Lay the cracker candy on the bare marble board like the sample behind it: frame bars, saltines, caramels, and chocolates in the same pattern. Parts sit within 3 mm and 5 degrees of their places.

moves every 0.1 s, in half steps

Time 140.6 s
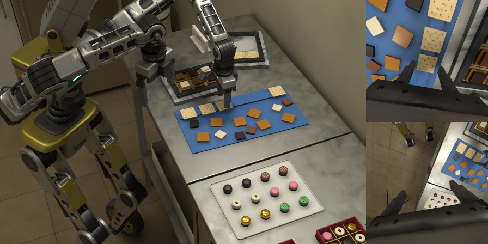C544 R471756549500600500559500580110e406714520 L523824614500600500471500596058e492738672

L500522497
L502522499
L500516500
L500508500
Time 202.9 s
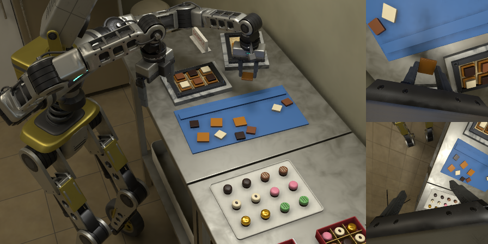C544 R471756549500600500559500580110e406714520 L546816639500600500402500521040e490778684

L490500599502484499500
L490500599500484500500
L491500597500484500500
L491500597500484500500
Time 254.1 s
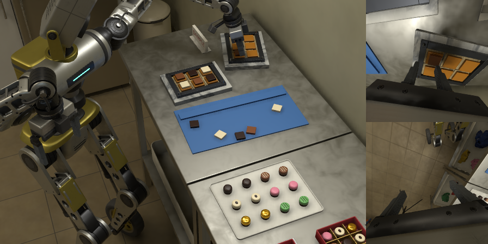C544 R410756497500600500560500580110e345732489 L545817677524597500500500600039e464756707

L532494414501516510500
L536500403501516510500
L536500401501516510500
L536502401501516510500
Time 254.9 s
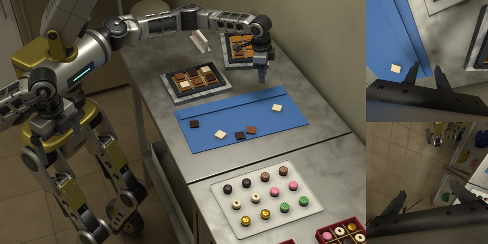C544 R410756497500600500560500580110e345732489 L560817634508600498525500597039e495777677

L536502401504516507500
L536502403504516507500
L535508406502514509500
L528518426502512506500
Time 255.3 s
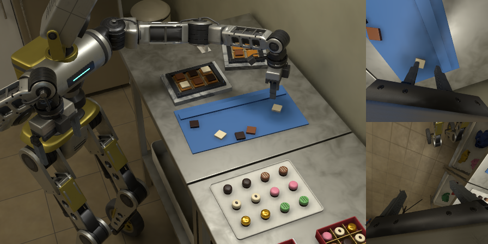C544 R410756497500600500560500580110e345732489 L568818613501600499536500593039e504775650

L516534454503508503500
L508536482
L503522495
hold
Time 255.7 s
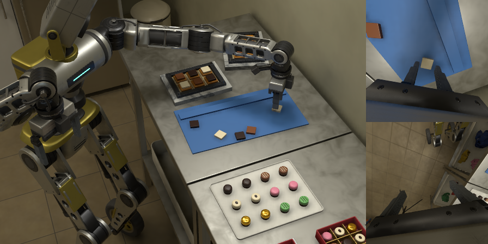C544 R410756497500600500560500580110e345732489 L569824609500600500538500593039e504775640

hold
hold
hold
L500510500
L500520500
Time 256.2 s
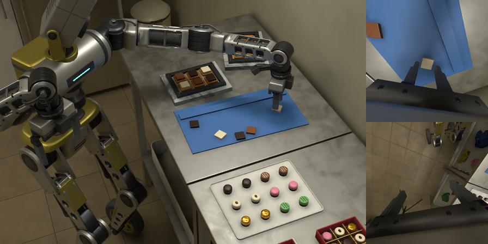C544 R410756497500600500560500580110e345732489 L569825609500600500538500593039e504776640

L502524499
L502520499
L500514500
L500508500
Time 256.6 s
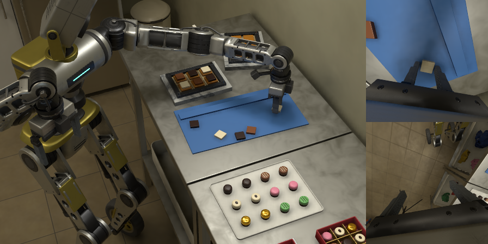C544 R410756497500600500560500580110e345732489 L569829609500600500538500593039e504777639

L500504500
hold
hold
hold
L500500500500502500496
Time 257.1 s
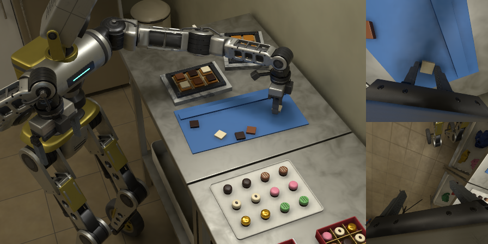C544 R410756497500600500560500580110e345732489 L569830609500600500538500593039e504778639

hold
L500500500500500500496
hold
L500500500500500500496
hold
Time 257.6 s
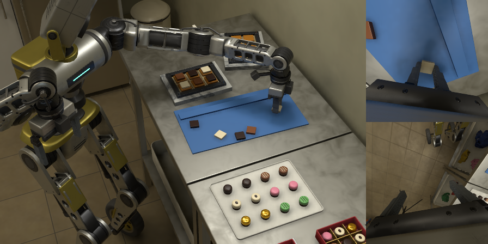C544 R410756497500600500560500580110e345732489 L569830609500600500538500592030e504778639

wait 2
L500492500
L500482500
L500464503
L497446508500498500500
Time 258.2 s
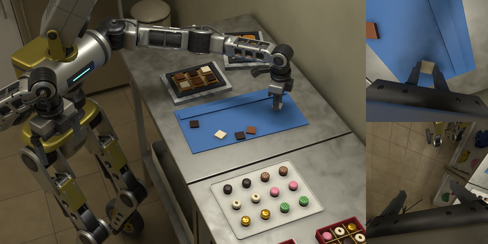C544 R410756497500600500560500580110e345732489 L569826609500600500538500592030e504776640

L492444531500494500500
L488462566500490500500
L483482591498486501500
L478494601498484501500
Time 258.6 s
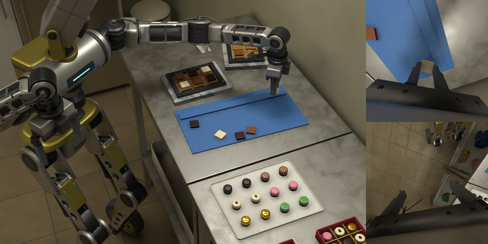C544 R410756497500600500560500580110e345732489 L567817622501600500532500595030e503775654

L478498603501484502500e476500592
L478500603501482502500
L478502603498482501500
L481502604498484501500
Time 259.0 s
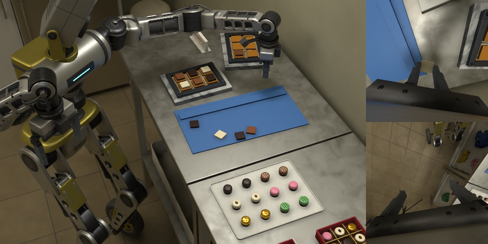C544 R410756497500600500560500580110e345732489 L562817645500600500519500598030e497775673

L481500604500484500500
L478500603500484500500
L478500603500484500500
L480500602501482502500
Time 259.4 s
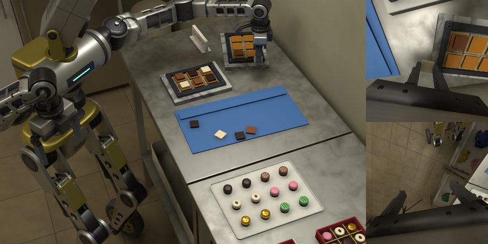C544 R410756497500600500560500580110e345732489 L557817668500600499506501600030e489773687

L482506589501484502500
L487516567500488500500
L493522541502494499500
L496520517
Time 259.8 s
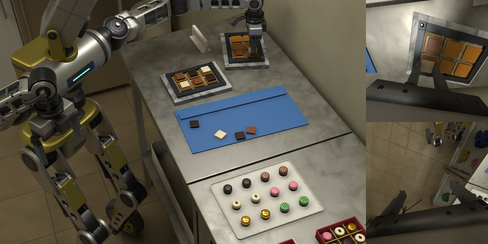C544 R410756497500600500560500580110e345732489 L554820683500600500497500600030e483770694

L500516503
L500512500
L500510500
L500506500
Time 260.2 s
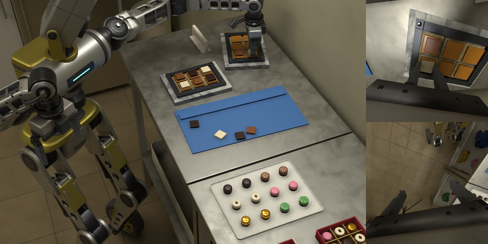C544 R410756497500600500560500580110e345732489 L554822683500600500497500600030e483770694

L500508500
hold
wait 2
L500506500498500501510
L500506500498500501509
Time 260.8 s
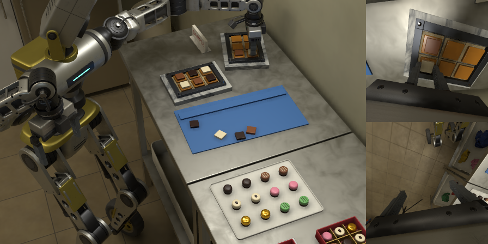C544 R410756497500600500560500580110e345732489 L554822683500600500497500600040e483770694

hold
hold
L500494500
L500484500
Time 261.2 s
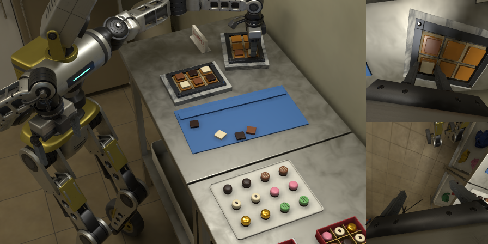C544 R410756497500600500560500580110e345732489 L554823683500600500497500600039e483770694

L498476483
L496474456500502500500
L494480429500506500500
L491490410500508500500
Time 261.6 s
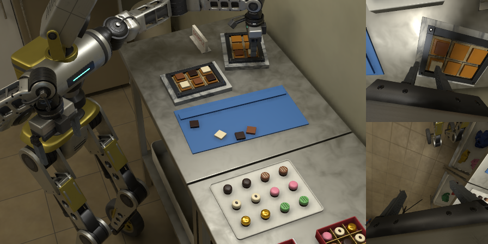C544 R410756497500600500560500580110e345732489 L554818677500600500498500600039e484771693

L489498399500508500500
L489500396500508500500
L489500396500508500500
L491500397500508500500e531510460
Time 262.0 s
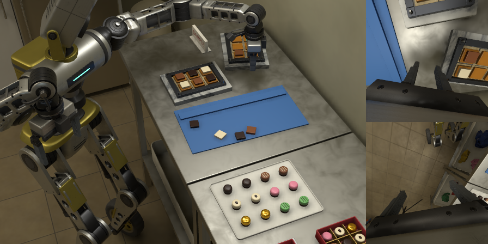C544 R410756497500600500560500580110e345732489 L551817652500600500505500600039e489774687

L491500397500508500500e532510454
L489500396498506501500
L489502396498506501500
L491500397500508500500
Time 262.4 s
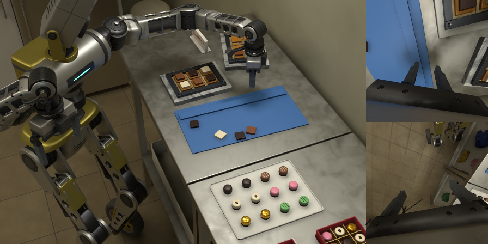C544 R410756497500600500560500580110e345732489 L549817629500600500511500599039e496777675

L491500397500508500500
L491500397500508500500
L491500397500508500500
L491500397500508500500
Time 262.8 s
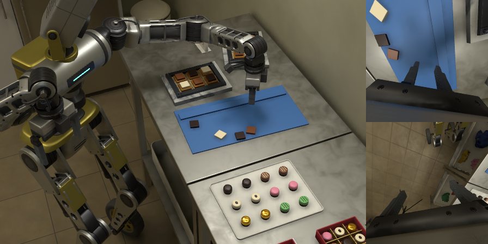C544 R410756497500600500560500580110e345732489 L547817606500600500517500599039e501780659

L489502399500508500500
L490506400500508500500
L493518421
L496534453499502498500
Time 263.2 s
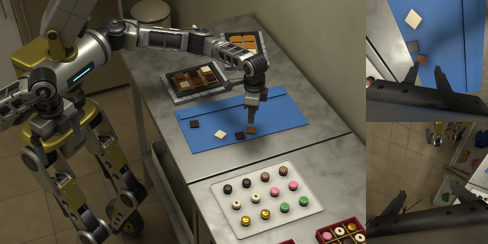C544 R410756497500600500560500580110e345732489 L544819585500600501522499598039e503781641

L499536480499502498500e498508491
L499520493
L500504497
hold
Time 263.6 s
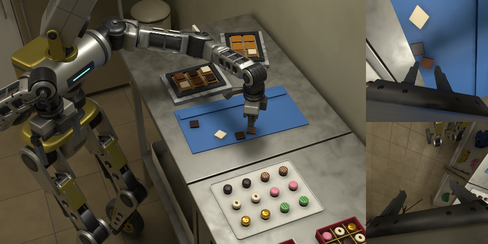C544 R410756497500600500560500580110e345732489 L544824582500600500523500597039e503782640

hold
hold
L498510501
L498520501500502500500
L500524500
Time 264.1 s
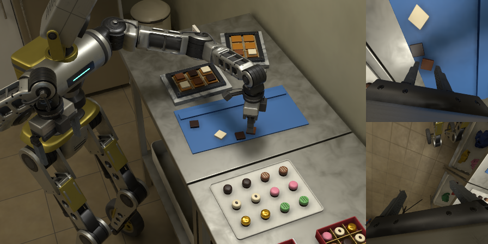C544 R410756497500600500560500580110e345732489 L544826582500600500523500597039e503783640

L500522500
L500514500
L500508500
hold
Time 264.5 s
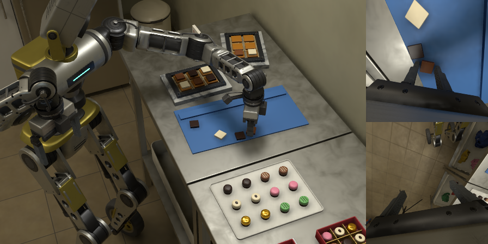C544 R410756497500600500560500580110e345732489 L544830582500600500524500597039e502784640

hold
hold
L500500500500500500496
hold
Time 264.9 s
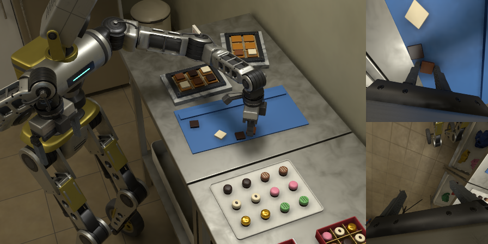C544 R410756497500600500560500580110e345732489 L544830582500600500524500597035e502784641

L500500500500500500496
hold
L500500500500500500496
hold
